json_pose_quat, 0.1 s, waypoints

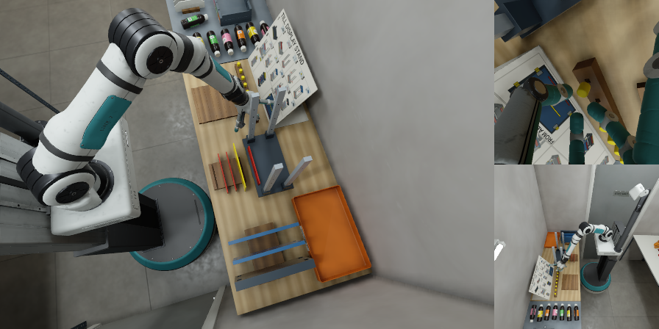R 637 270 77, 42 7 -91, -16 99 0, 27, tips 0 -21 147, 113 -37 129, 13 17 146, -13 18 147, -112 -36 130. Base. Camera 423 -254 1026, 11 29 -95, 96 -27 3
{"arm": {"position": [0.637, 0.270, 0.077], "rotation": [0.215, -0.079, 0.973, 0.017], "gripper": 0.027, "thumb": [0.000, -0.021, 0.147], "index": [0.113, -0.037, 0.129], "middle": [0.013, 0.017, 0.146], "ring": [-0.013, 0.018, 0.147], "little": [-0.112, -0.036, 0.130]}, "base": [0.000, 0.000, 0.000]}

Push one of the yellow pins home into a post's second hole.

{"arm": {"position": [0.637, 0.270, 0.062], "thumb": [0.000, -0.022, 0.147], "index": [0.113, -0.037, 0.130], "middle": [0.013, 0.018, 0.147], "ring": [-0.012, 0.017, 0.147], "little": [-0.113, -0.037, 0.129]}, "base": [0.000, -0.001, 0.000]}
